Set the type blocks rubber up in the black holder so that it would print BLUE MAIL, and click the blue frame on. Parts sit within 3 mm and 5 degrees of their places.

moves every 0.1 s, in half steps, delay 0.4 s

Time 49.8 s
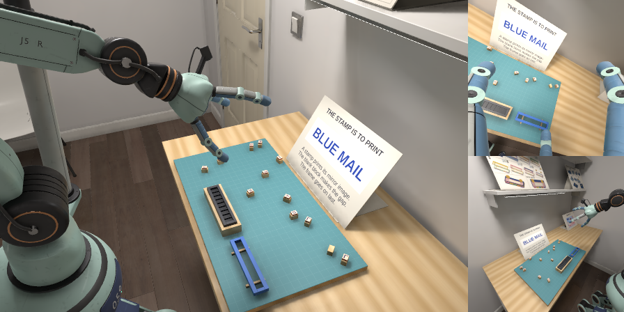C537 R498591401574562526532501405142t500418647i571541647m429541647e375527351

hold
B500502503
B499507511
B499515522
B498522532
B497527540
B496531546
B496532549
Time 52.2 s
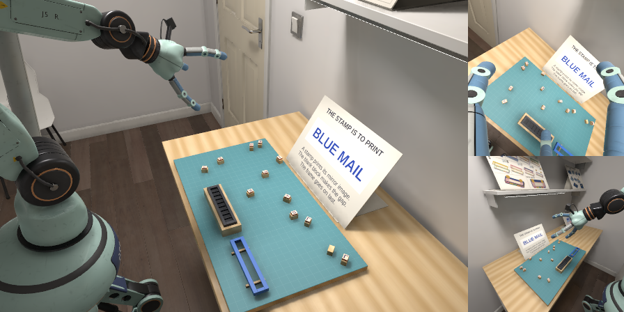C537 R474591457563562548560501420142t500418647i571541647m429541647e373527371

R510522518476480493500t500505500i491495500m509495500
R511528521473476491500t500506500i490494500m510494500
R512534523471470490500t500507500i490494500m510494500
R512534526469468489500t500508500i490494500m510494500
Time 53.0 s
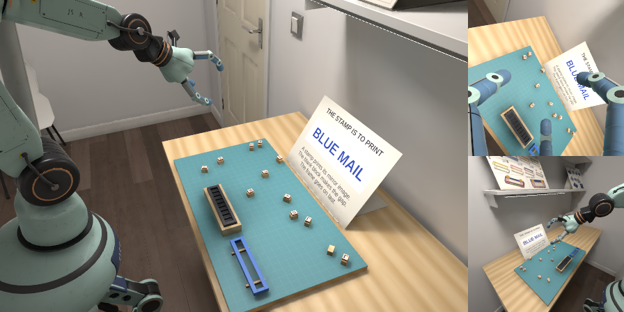C537 R478599463557569545577475441095t500440647i546526647m454526647e383524378

R510538522469464489500t500511500i489494500m511494500
R510540522469464489500t500512500i489494500m511494500
R508540521469462489500t500512500i489494500m511494500
R509540520471462490500t500512500i495497500m505497500
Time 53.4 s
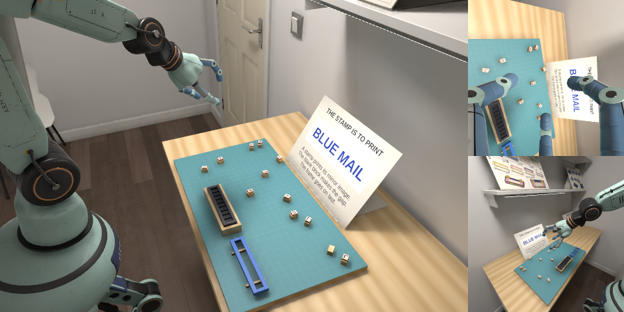C537 R480607468552575541585457470071t500450647i535520647m465520647e392523385

R508542519473464491500t500513500i495497500m505497500
R507542520471462490500t500513500i497498500m503498500
R507542520471460490500t500504498i493496497m507496497
R505544519473462491500t500513494i480488490m520488490
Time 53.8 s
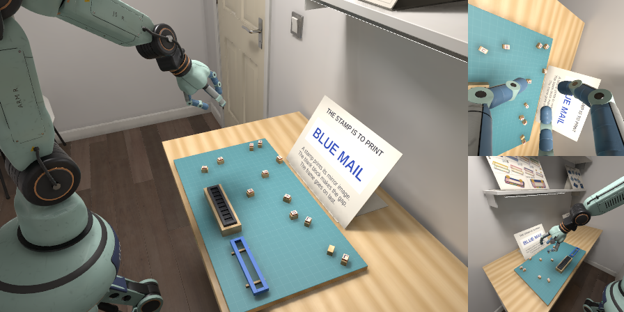C537 R482616473548580537584446506042t500464647i522513647m478513647e400523393

R505544519475462492500t500505498i494496497m506496497
R503546518475460492500t500513496i488493494m512493494
R504546516475460492500t500497503i510506505m490506505
R501548517474460493500t500496503i510506505m490506505
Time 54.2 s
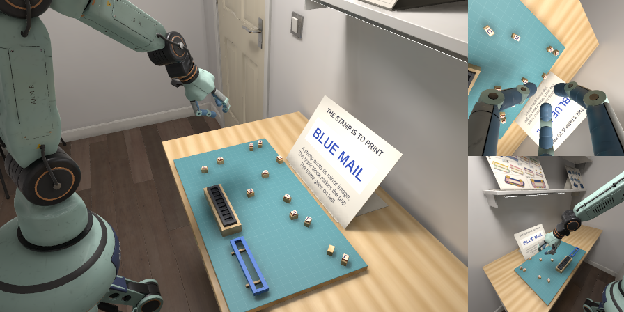C537 R484626477544584532573446541025t500476646i516510646m484510646e408524401

R500548516475460495500t500493504
R500548516475460495500
R498550515475460495500
R496552514477460496500
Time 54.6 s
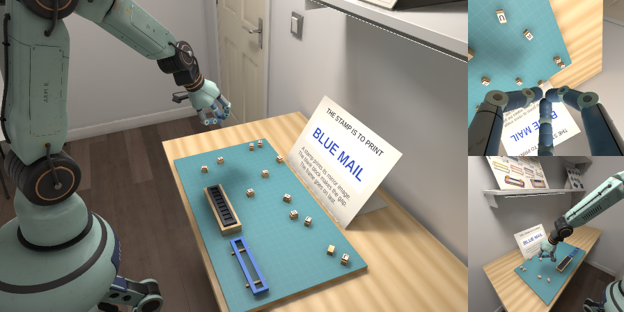C537 R485636481540587528553453571010t500484644i510505643m490505643e415527410

R496552514480462498500
R495556513482466499500
R494560510484472500500
R496558507488480500500
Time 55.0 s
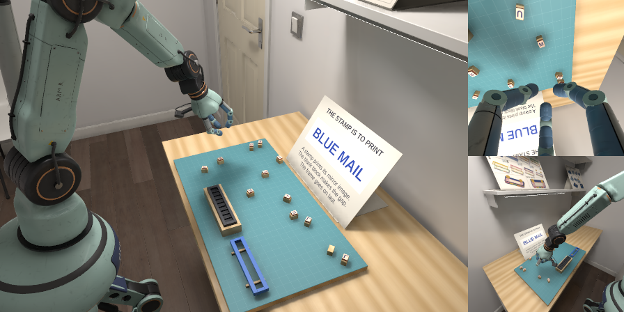C537 R484648484536591522526468591025t500479647i518510647m482510647e422531418

R496554502494486499500
R497546501497492498500
R500536500
R499524502
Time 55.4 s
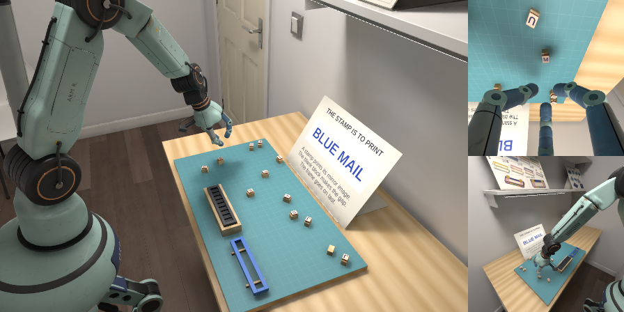C537 R483660487532593518503480598025t500479647i518510647m482510647e428537427

R500516500
hold
hold
R500500500
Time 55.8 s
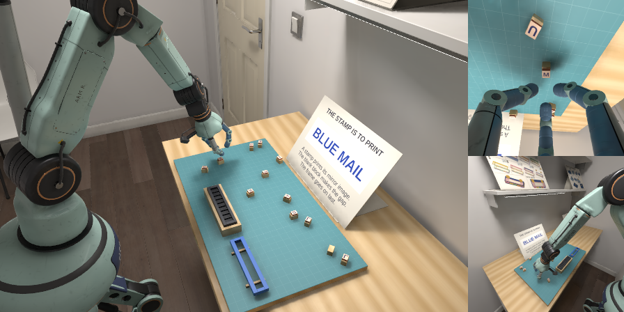C537 R483670487532593517498483598025t500479647i518510647m482510647e432542432

hold
R500502500
R502512501501500503500
R502522501
R503528502
R503530499
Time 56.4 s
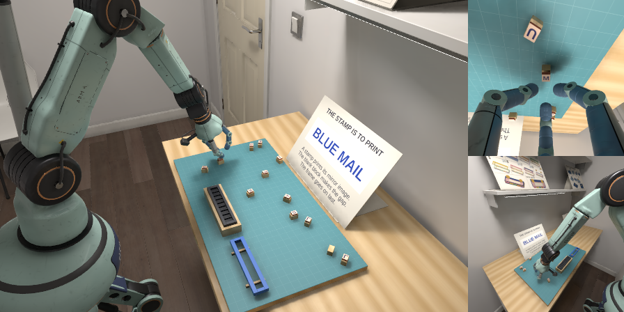C537 R483671487532593517498482598025t500479647i518510647m482510647e433543434

R501524498
R500516500
R500508500
R500502500
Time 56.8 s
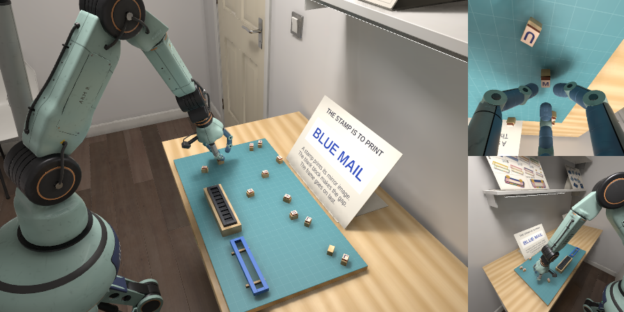C537 R483675487531594518498482598025t500479647i518510647m482510647e435545436

hold
Rt500506500i495498500m505498500
hold
Ri495497500m505497500
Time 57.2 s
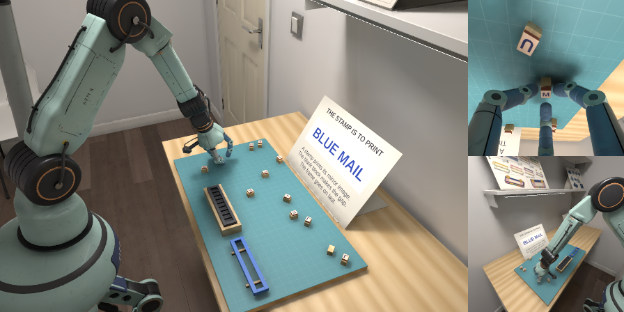C537 R483679487531594518498482598025t500479647i518510647m482510647e437547437

Rt500504498i496497498m504497498
R500498500t500505498i494496497m505497497
R500492500
R500484500t500505498i495496497m504498498
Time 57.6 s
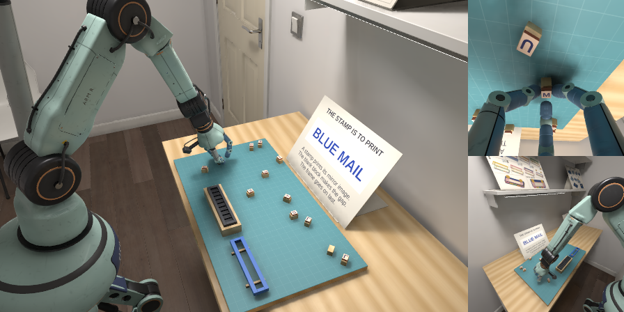C537 R483679487531594518498482598017t500484647i514509647m486508647e437547437

R500476500i496495497
R500474500
R500482500
hold
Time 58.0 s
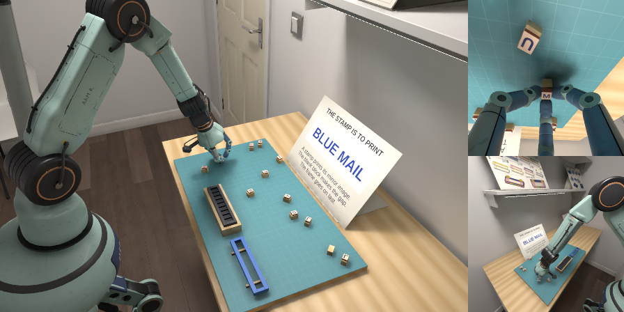C537 R483678487531594518498482598011t500486646i512509646m491505644e437547437

hold
hold
R500488500
R498476499502502501500i497494498
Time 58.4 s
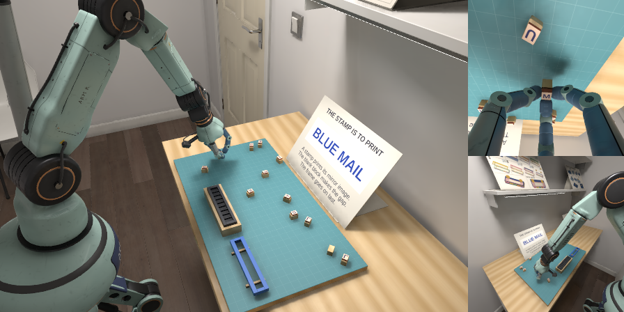C537 R483674487531593518498482598010t500486646i512509646m492505644e435544435

R499464497502504504500
R500462496504508505500
R499470486510522511500
R500484472516540516500
R502492462521556520500
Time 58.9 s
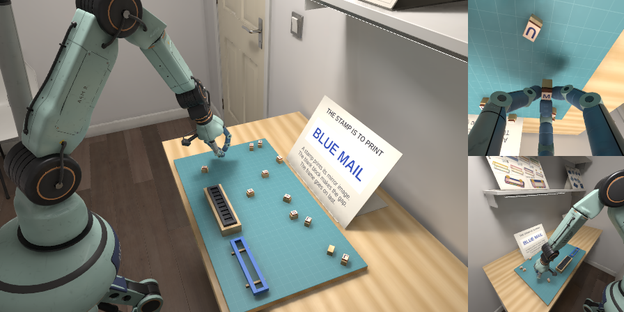C537 R483671487531594518499482598010t500486646i512509646m492505644e434543433

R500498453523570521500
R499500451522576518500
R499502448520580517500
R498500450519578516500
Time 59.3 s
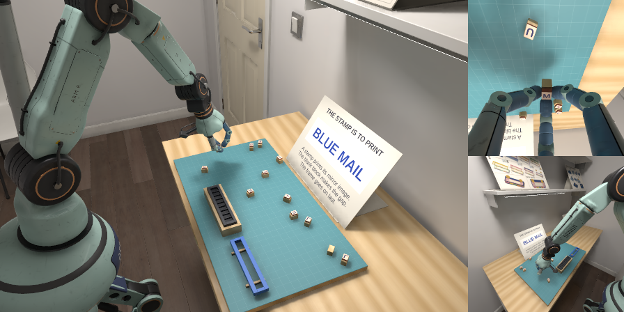C537 R483665484527594520517475595010t500486646i512509646m492504644e431539428

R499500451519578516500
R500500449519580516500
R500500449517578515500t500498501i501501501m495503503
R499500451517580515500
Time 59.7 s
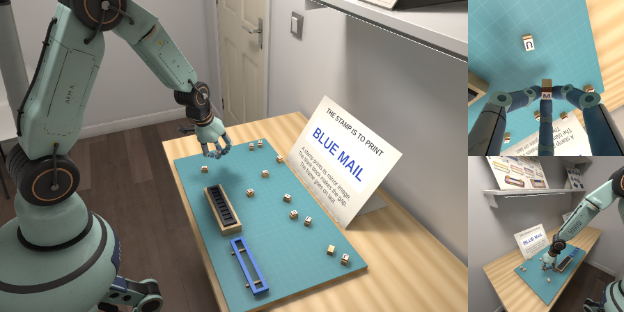C537 R483665473525594522568467565010t500486646i512509646m492505644e431536422

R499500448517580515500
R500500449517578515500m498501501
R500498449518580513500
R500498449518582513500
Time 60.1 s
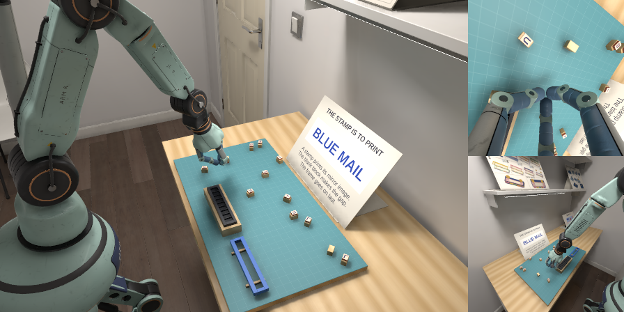C537 R483665462527594520595471510005t500489645i510504644m492505644e429534417

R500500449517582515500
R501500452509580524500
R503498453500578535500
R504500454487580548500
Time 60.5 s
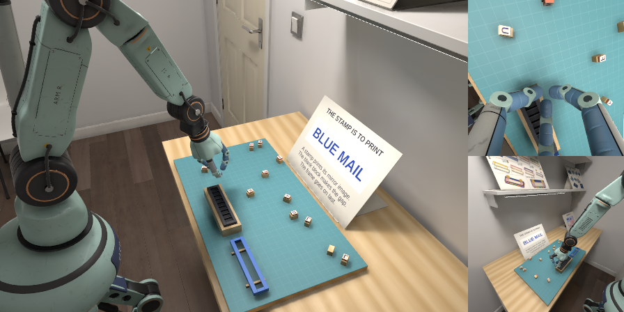C537 R482665450527595517585484450012t500486646i512507646m488507646e427532413

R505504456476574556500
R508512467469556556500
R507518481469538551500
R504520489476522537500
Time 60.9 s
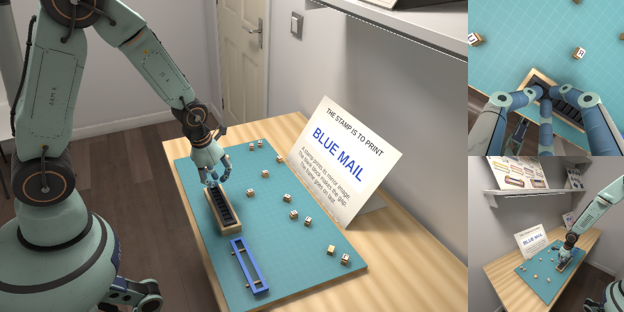C537 R482665439518598510541501409012t500486646i512507646m488507646e428531410

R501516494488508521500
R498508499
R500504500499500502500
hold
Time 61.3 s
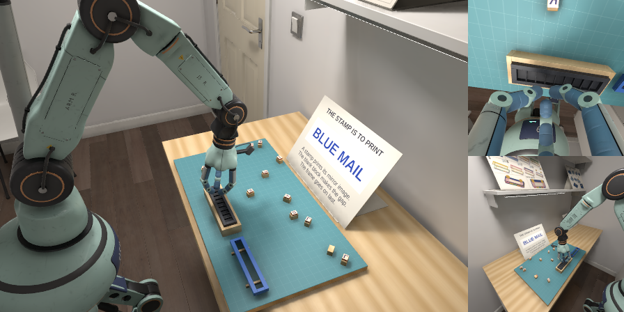C537 R482667431478597491498490401012t500486646i512507646m488507646e443541414

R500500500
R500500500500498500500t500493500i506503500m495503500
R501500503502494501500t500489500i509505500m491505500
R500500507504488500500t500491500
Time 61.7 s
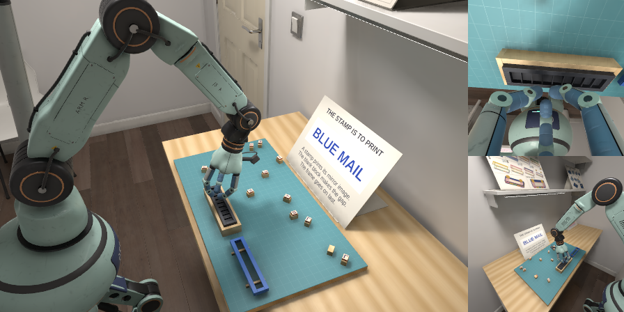C537 R482669430469594486495484401012t500486646i512507646m488507646e448545416

R500500519512472500500
R501500529518454501500
R502500539522436502500
R503500546526424504500
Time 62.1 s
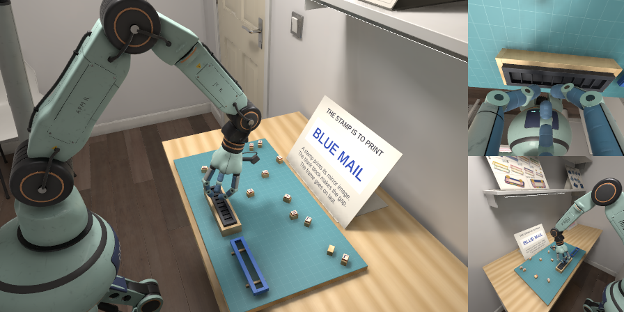C537 R482669431468594486498485401022t500480646i516509646m484509646e448546417

R502500550527418502500
R501500552527418502500
R502500550525418501500
R504500551525416501500
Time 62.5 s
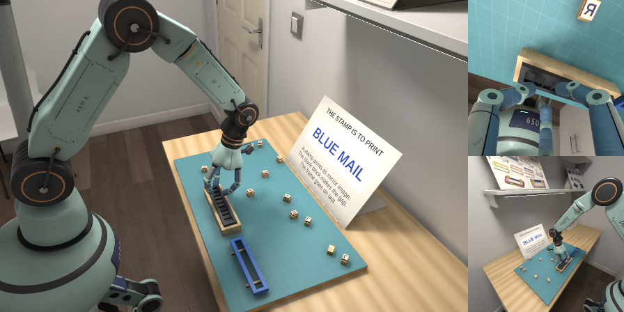C537 R483669437472595487530496405032t500476646i521512646m479512646e447545419

R504500551523414500500
R502500550522414499500
R503500549519416500500
R502500550517416499500
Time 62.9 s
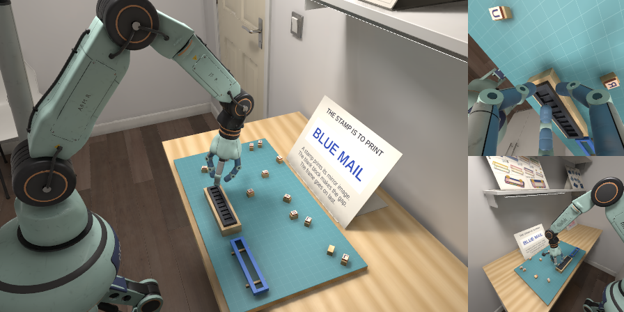C537 R483669448478597490580512442033t500476646i521512646m479512646e446546423

R502500550518414497500
R502500550516414496500
R502500550514414497500
R504500551514412497500
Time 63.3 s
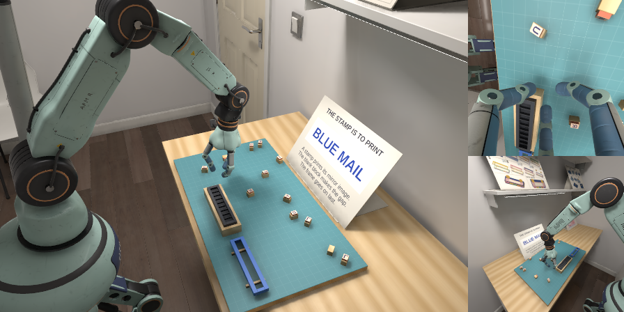C537 R484669459484598493599516505033t500476646i521512646m479512646e444546427

R504500551512414496500
R502500550510412495500
R502502550509414493500
R503506546509422493500
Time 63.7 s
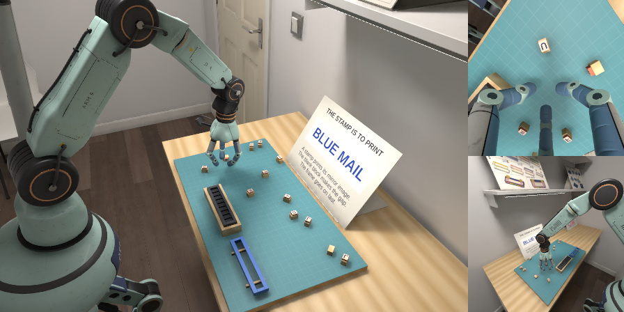C537 R485669471491599496575510566033t500476646i521512646m479512646e443548431

R502514536506438494500
R502520524502458497500
R502522513501478498500
R500516504501492498500
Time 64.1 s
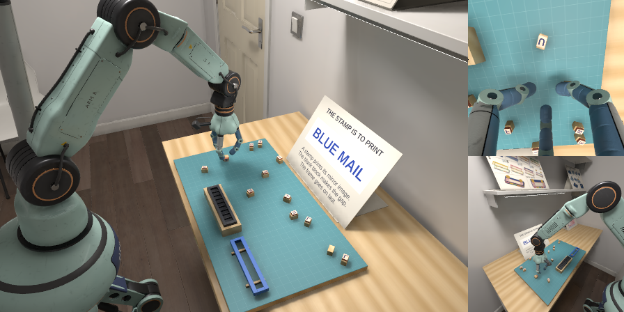C537 R486669482497600499520502598033t500476646i521512646m479512646e442550435

R500510500
hold
R500500500
hold
